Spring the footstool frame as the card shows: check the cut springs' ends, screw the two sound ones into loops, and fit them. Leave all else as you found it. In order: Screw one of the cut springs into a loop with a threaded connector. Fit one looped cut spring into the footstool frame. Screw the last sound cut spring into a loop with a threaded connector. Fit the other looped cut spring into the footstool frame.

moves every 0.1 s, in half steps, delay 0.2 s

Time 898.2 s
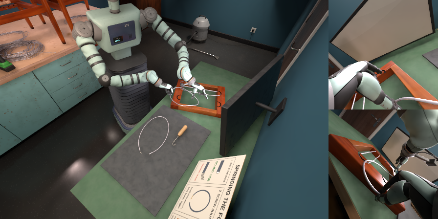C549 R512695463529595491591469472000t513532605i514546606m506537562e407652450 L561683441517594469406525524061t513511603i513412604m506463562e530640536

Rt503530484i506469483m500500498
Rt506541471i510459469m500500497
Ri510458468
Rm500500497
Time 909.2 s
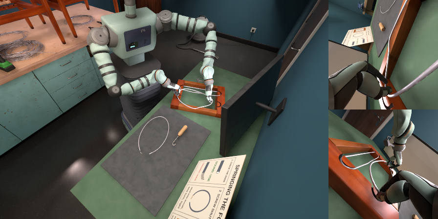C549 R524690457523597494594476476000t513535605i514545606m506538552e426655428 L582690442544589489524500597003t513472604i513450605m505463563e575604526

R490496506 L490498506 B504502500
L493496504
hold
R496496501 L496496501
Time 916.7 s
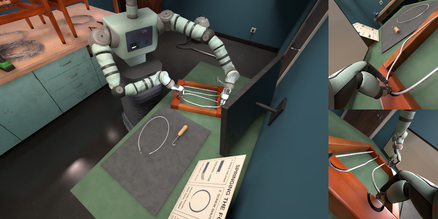C549 R531691454523597494594476476000t513536604i514545606m506538552e432654427 L598692437494600496527506596002t512471604i513450605m505463562e567605500

R495498505 L498496501483514502500t500505500i500496500
R495496505 L494496499492516498500t500506500e490538500
R493496504 L493496496497516497500
R492496506 L494494501497516497500t500501500
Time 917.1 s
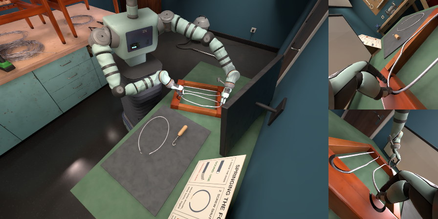C549 R530691456523597494594476476000t513536604i514545606m506538552e432655428 L598692436491598482537520591008t513475604i513446605m505463562e569613506

Ri510459468 L492496500497510497500
Ri510459469 L494496501500504498500t499500500
L496496501507500496500
L494498501514500491500
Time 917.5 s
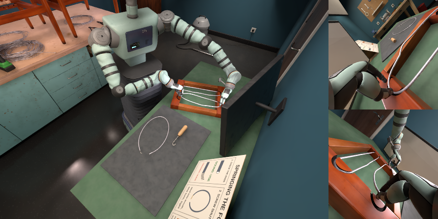C549 R530691456523597494594476476000t513536604i514545606m506538552e432655429 L598692436491598482544521587009t514476604i513446605m505463562e567617504

L494498501517502490500t498500500e497492489
L494498499517502490500
L494498499516500492500
L494498501514502493500t498501501
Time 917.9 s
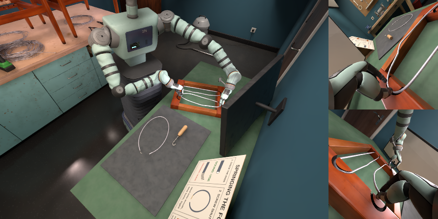C549 R530691457523597494594476476000t513536604i514545606m506538552e432655429 L598692436496600492546509589008t513475604i513446605m505463562e567615502

L494500501512502493500t499501500
L496500501510502494500t500495499i500506499m500501499
L495502503507502496500t501490497i501510497m500500497
Lt500501500i499500500m500501500
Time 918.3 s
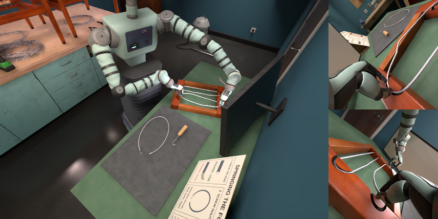C549 R530691457523597494594476476000t513536604i514545606m506538552e432655429 L598692435502600502547497588008t512475604i513446605m505463562e565613499

Ri510458468 Li500497501m500500501
hold
Li499496502
Li499496501
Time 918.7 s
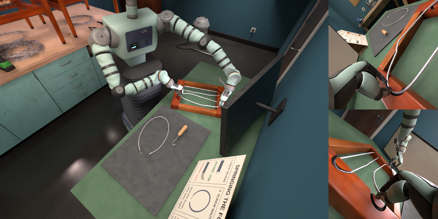C549 R530691456523597494594476476000t513536604i514545606m506538552e432655429 L598692435503600504547495588005t513473604i513448605m505464562e564613498

L497502503500500502500e496518507
L499500506490500506500i499496501e506520516
L498496508479500511500
Ri510458468 L498494508474498514500i499496501
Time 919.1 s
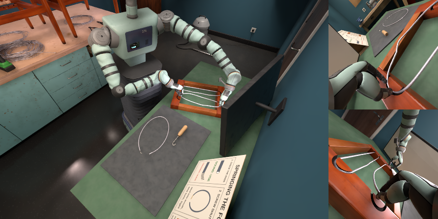C549 R530691457523597494594476476000t513536604i514545606m506538552e432655429 L598692435502600503547497588007t512475604i513447605m505463562e564614498

L497492505474500514500i500498500
L496492507484504508500i500501499
L494494507495506503500i500502499
L493494504500508500500
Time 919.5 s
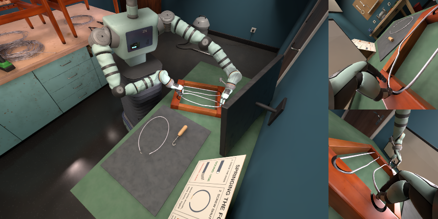C549 R530691457523597494594476476000t513536604i514545606m506538552e432655429 L598692436492599486547517587008t512475604i512444606m505463562e567618504

L491494504500508498500i500501500e470538478
L491496504507504496500e494500490
L491498504515502489500e514466501
L493498502519500488500e509466496
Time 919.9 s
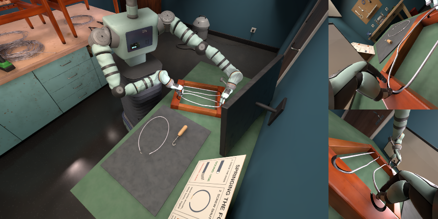C549 R530691456523597494594476476000t513536604i514545606m506538552e432655429 L598692436492599486552516584008t512475604i513446605m505463562e562624500

L492498500519500488500
L492498500517500490500
L492498500513500491500
Ri510458468 L494498501512500493500
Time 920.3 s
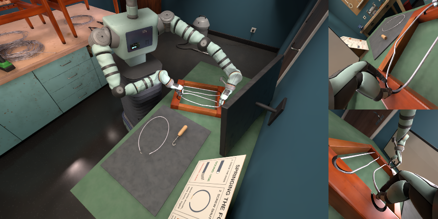C549 R530691457523597494594476476000t513536604i514545606m506538552e432656428 L598692436500600500553500585007t512475604i513446605m505463562e564617499

L495498503512500493500i500499500
hold
L495500505
hold
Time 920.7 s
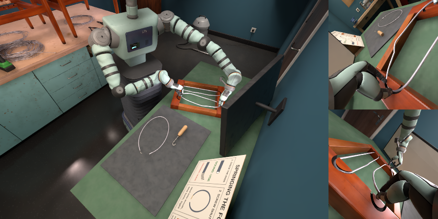C549 R530691457523597494594476476000t513536604i514545606m506538552e432656428 L598692436505599509552490585008t512475604i513446605m505463562e563615497

hold
hold
L495494505498500501500
L495490503493500502500
L497488503493500504500
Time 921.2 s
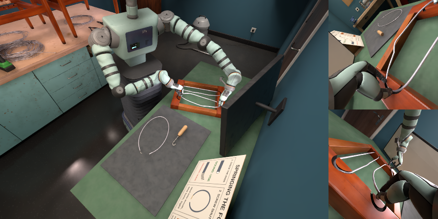C549 R530691457523597494594476476000t513536604i514545606m506538552e432656428 L598692436506599509552490585008t512475604i513446605m505463562e564614497

L497486505493498504500t500504500i500496500
Ri510458468 L490488506490488498500t500505500
L482490508490476491500t501503500i500497500
L479490509490470491500t501506500i500494500
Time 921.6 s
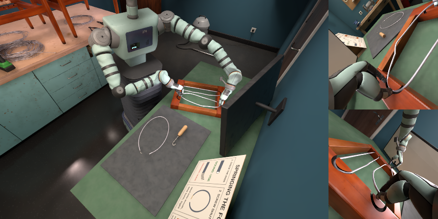C549 R530691457523597494594476476000t513536604i514545606m506538552e432656428 L598691436503600504552495585009t512476604i513445605m505463562e566612499

L479490509490472491500t500503500i500497500
L480494507492480490500t500508500i500493500
L480500505496488491500t500503500i500498500
L483500504498490491500t500507500i500493500
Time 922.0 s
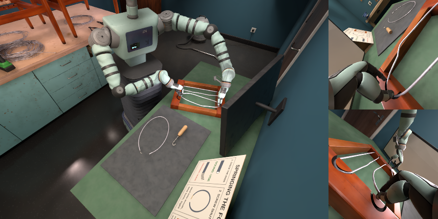C549 R530691457523597494594476476000t513536604i514545606m506538552e432656428 L595690438509600497533500594018t513481604i513439605m505463562e573600509

L483500504498492491500t500506500i500494500
L486500505
L493496502
hold
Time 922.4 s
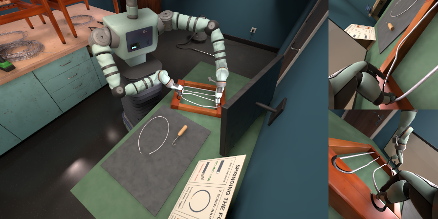C549 R530691456523597494594476476000t513536604i514545606m506538552e432656428 L591691439516599496525500597027t513488604i513433605m505463562e574596512

Ri510458468
hold
hold
L498500501498498500500
L498504501
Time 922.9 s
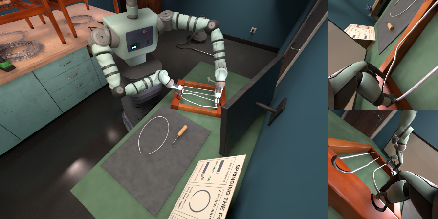C549 R530691457523597494594476476000t513536604i514545606m506538552e432656428 L591691439517599496525500597031t513491604i513431605m505463562e574596512

L498504501498500500500
L497504503
L498502501
L498502501
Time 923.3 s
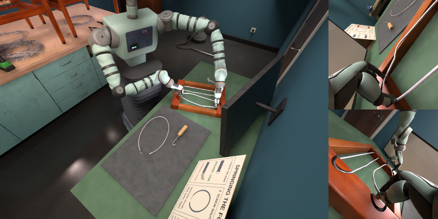C549 R530691457523597494594476476000t513536604i514545606m506538552e432656428 L591692439517598495524501597031t513491604i513431605m505463562e574597512

L498502501
Ri510458468 L498502501
hold
hold
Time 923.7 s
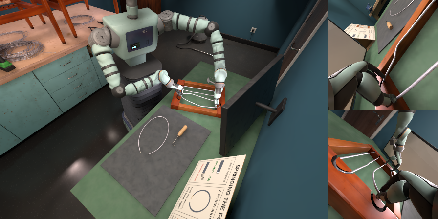C549 R530691457523597494594476476000t513536604i514545606m506538552e432656428 L591693439517598495525501597031t513491604i513431605m505463562e574599513

hold
hold
Lt500501501i499500500
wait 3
R497498497 L500498500
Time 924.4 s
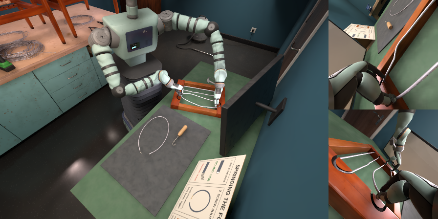C549 R530691457523597494594476476000t513536604i514545606m506538552e432656428 L591694439517598495524501597031t512490605i512431605m505463562e574599512

R494498492 Lt500502500
R492496490i510458468 L502498500
R493496488 L502498500498500500500t500502499i501500500
R495498488 L502498500
R494498492 L502498500t498502499
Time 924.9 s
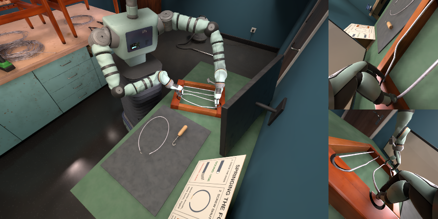C549 R529691455523597494594476476000t513536604i514545606m506538552e431655428 L591694439517598495524501597031t514490605i512431605m505463562e574599512

R495496495
L500498500t497502500
Lt496502500i499500500
hold
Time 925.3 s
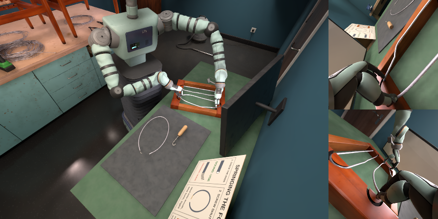C549 R529691453523597494594476476000t513536604i514545606m506538552e430655426 L592694439517598494524502597031t515491604i513430605m505463562e574599513

Lt495502500
hold
Rt505534478i509461473 Lt494502500
Rt509536478i506471484m500498505
Rt518539476i501499499m499500527 Lt493501500
Rt526543472i501530501m497530551
Rt530544467i505557490m497578538
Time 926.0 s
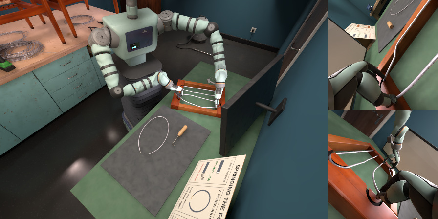C549 R529691453523597494594476476000t513536605i514545606m506536555e430655426 L592694439517598494524502597032t512492604i512430605m505463562e574599513

Rt527537464i508565474m498588510
Rt512523470i507545473m501563486 Li501500500
Rt506510483i504515488m501529484 Lt496500500
Rt503501496i498494505m500506495 Li501501500
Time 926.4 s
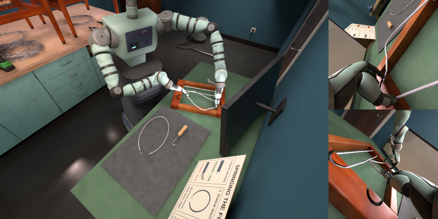C549 R528691453523597494594476476017t547580572i520610592m503609601e430655426 L592694439517598494524502597032t512492604i512430605m505463562e574600513

Rt501488507i492467522m499472512
Rt492476513i493440523m500430503 Lt497500500
Rt481466509i496431513m502423474
Rt472462499i497454503m503446461
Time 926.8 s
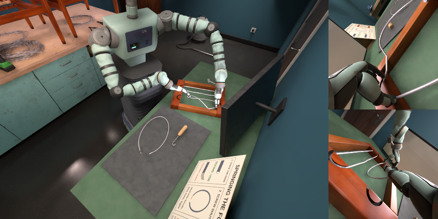C549 R528691453523597494594476476002t547576571i517591603m502591605e430655426 L592694439517598494524502597032t512492605i513430605m505463562e574600513

Rm502479469
Rt487484495i499490498
Ri500491498m500498494 Lt497500500i500501500
Rt497497497i502488496m500499496
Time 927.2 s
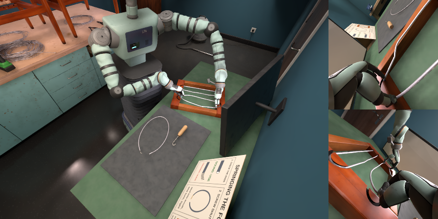C549 R529691453523597494594476476000t522542571i513549607m505537567e430655426 L592694439517598494524502597032t512491605i513430605m505463562e574599513

Ri502487496
hold
Ri501492497 Lt497500500
hold
